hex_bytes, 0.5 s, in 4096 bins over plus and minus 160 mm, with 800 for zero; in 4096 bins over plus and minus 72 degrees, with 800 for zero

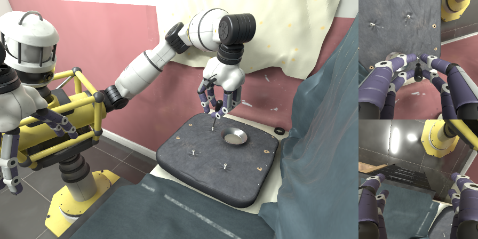R -445 454 445, 0 100 0, 24 0 97, 202, tips 29 -117 235, 29 116 235, -29 116 235, -29 -116 235. L 154 447 717, -6 97 22, -70 -20 69, 11, tips 29 19 235, 29 -18 235, -29 -22 235, -29 24 235. Camera 672, 0 58 82, 100 0 0

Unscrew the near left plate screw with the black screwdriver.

8008008008008008000008008008008008008008008008008008008007806EA81B835803277F0F800800800800800800800800800800800800
